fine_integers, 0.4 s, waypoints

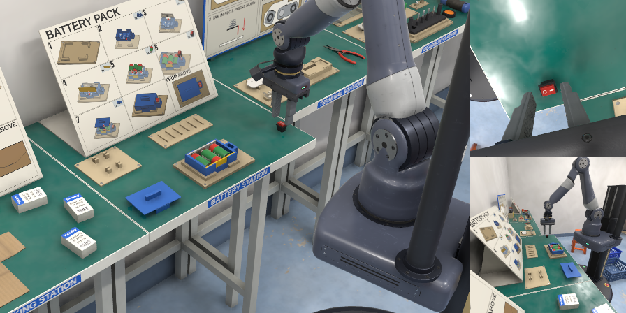R 409 -149 43, 0 0 -100, 97 -26 0, 34. Camera -287 1306 1081, 40 -70 -59, -85 -53 6
40946,-14898,4344,-24877,-19140,34,3383

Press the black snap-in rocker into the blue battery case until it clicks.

40942,-14937,3006,-24885,-19143,22,3383
